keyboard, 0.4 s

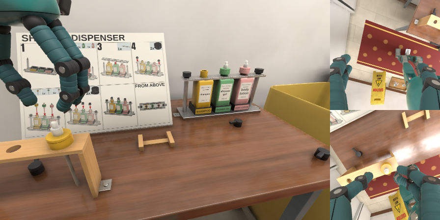R -163 79 195, 0 100 1, 99 0 -13, 45, tips 0 -32 145, 12 31 146, -12 30 146. L -445 -87 -54, 0 100 0, 89 0 45, 126, tips 0 75 145, 12 -74 147, -12 -74 147. Base. Head -27 27. Camera 265, 0 45 89, 100 0 0

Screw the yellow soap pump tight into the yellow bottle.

R> a3 f4 s2
